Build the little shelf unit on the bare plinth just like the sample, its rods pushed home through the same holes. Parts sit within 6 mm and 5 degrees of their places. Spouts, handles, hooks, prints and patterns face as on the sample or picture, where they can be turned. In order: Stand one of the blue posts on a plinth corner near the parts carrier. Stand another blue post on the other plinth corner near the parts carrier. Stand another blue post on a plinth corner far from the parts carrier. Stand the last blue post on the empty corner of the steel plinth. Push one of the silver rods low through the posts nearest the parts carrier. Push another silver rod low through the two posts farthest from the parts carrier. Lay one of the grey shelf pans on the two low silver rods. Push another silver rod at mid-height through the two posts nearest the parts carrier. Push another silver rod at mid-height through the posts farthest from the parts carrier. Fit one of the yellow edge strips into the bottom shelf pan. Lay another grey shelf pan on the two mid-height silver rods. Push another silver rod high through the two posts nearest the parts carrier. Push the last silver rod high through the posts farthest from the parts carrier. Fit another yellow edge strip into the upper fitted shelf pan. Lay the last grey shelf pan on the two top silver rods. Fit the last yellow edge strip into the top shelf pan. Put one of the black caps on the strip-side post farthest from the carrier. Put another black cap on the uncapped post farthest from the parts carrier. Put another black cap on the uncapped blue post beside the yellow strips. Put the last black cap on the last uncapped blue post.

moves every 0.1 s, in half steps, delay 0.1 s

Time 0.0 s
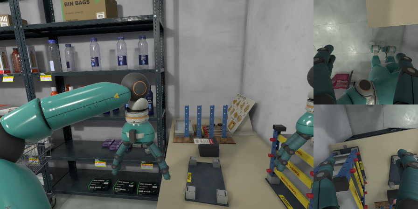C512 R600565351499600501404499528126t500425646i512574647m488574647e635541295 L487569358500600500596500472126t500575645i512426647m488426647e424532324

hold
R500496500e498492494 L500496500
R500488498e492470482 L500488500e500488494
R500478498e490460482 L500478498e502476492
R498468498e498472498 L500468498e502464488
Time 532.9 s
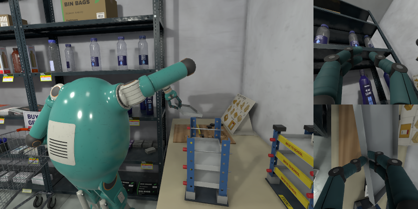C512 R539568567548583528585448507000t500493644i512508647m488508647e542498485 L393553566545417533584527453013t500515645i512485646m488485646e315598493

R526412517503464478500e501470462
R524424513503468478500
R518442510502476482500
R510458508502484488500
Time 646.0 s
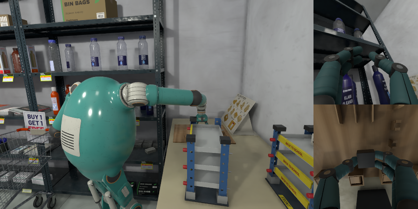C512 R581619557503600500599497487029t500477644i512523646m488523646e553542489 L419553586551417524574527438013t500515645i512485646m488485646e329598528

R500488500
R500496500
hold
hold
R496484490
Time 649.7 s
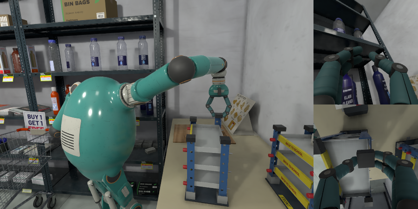C512 R575557456504600499597496477029t500477645i512523646m488523646e522501401 L419553586551417524574527438013t500515645i512485646m488485646e329598528

hold
R506502514494500508500
R513506528488500518500
R517512536485500522500
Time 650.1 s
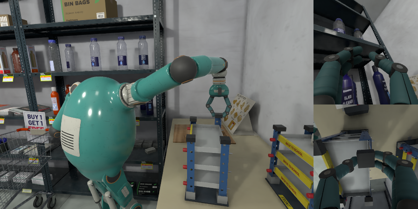C512 R576558459497600495597501477029t500477645i512523646m488523646e528502405 L419553585551417524574527438013t500515645i512485646m488485646e329598528

R517512532487500520500
R508512518492500512500
R502512504
R496508496
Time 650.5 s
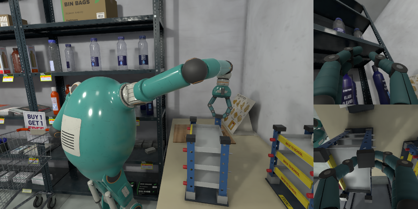C512 R578561463488599489597509477029t500477645i512523646m488523646e536503413 L419553586551417524574527438013t500515645i512485646m488485646e329598528

R492504494
R492502494502500496500
R492502496504500492500
R492504494510500484500
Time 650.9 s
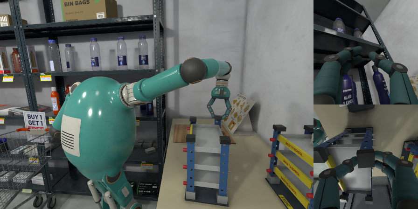C512 R577561462491599490597507477029t500477645i512523646m488523646e533502410 L419553586551417524574527438013t500515645i512485646m488485646e329598528

R492506494515500476500
R494510496511500480500
R498512500506500490500
R502512502
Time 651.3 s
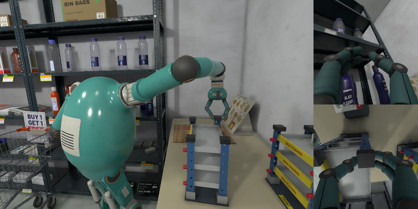C512 R576562461504600498597495477028t500477645i512523646m488523646e526501404 L419553585551417524574527438013t500515645i512485646m488485646e329598528

hold
hold
hold
R502518500
R504528502
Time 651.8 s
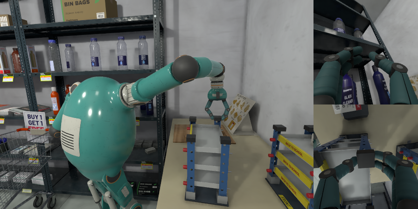C512 R576563461505600499597495477028t500477645i512523646m488523646e526501404 L419553586551417524574527438013t500515645i512485646m488485646e329598528

R504534502
R504534500
R502528500t500526489i500480494m500480493
R502526500498500502500
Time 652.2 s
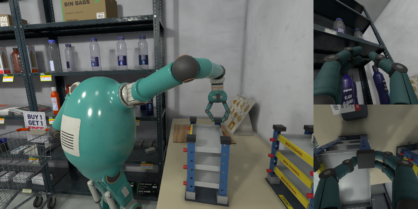C512 R577565462505600499597495477028t500478644i512523645m488523646e526501404 L419553586551417524574527438013t500515645i512485646m488485646e329598528

R502526498
hold
R500524498t500519493i500484496m500484496
R502512498t500507498i500494499m500494499
R502500498t500499500i500501500m500501500e504508500
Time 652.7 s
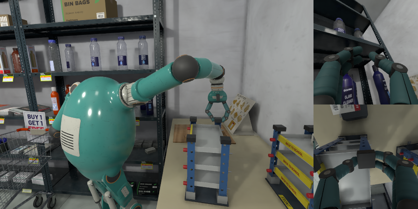C512 R577565462506600499597494477028t500478644i512524646m488524646e526501404 L419553586551417524574527438013t500515645i512485646m488485646e329598528

R502500500t500498500i500502500m500502500
R500500500t500497500i500503500m500503500
Rt500497500i500504500m500504500
R500498500t500486500i500512500m500512500
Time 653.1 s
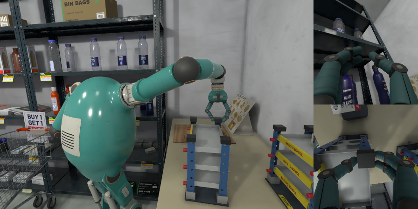C512 R577565462505600498597495477035t500474644i512526646m488526646e527502404 L419553586551417524574527438013t500515645i512485646m488485646e329598528

R500484500t500483501i500515501m500515501
R500466504
R500446516500502498500
R501440534i500503500m500503500
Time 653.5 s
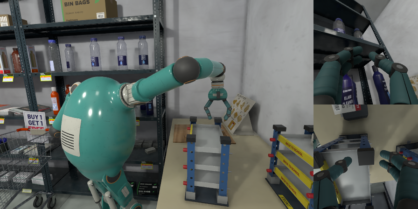C512 R577560462505600498597495477064t500459645i512540647m488540647e527502405 L419552585551417524574527438013t500515645i512485646m488485646e329598528

R500462564
R500488592
R503502604
R503504604
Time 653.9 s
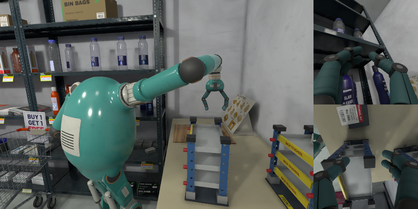C512 R576553478505600498597494476067t500457645i512542647m488542647e538503416 L419553586551417524574527438013t500515645i512485646m488485646e329598528

R501502604
R501500604
R501502600
R500502590e534506577
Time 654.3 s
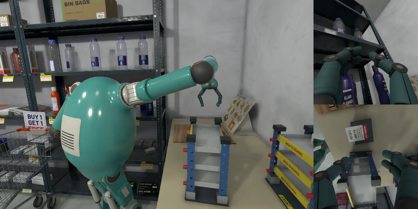C512 R576553498505600498597495476067t500457645i512542647m488542647e547506429 L419553585551417524574527438013t500515645i512485646m488485646e329598528

R500502568
R499500544
R501504522
hold
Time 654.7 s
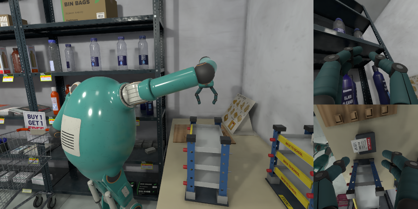C512 R576553513505600498597495476067t500457645i512542647m488542647e553507443 L419553586551417524574527438013t500515645i512485646m488485646e329598528

hold
hold
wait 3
R500502498
hold
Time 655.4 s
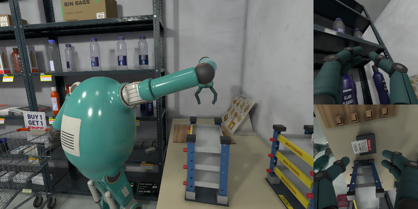C512 R576553514505600498597494476067t500457645i512542647m488542647e553507443 L419553586551417524574527438013t500515645i512485646m488485646e329598528

hold
hold
hold
hold
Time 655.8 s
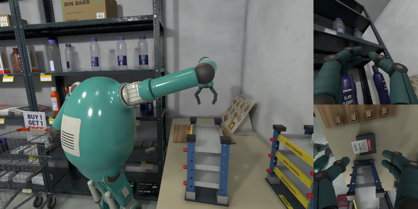C512 R576554514505600498597494476067t500457645i512542647m488542647e553507443 L419553586551417524574527438013t500515645i512485646m488485646e329598528

hold
hold
hold
hold
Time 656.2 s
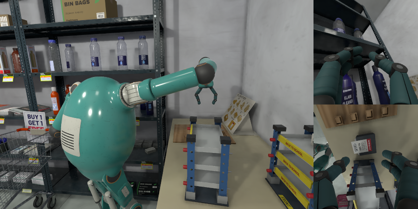C512 R576554514505600498597494476067t500457645i512542647m488542647e553507443 L419553586551417524574527438013t500515645i512485646m488485646e329598528

done
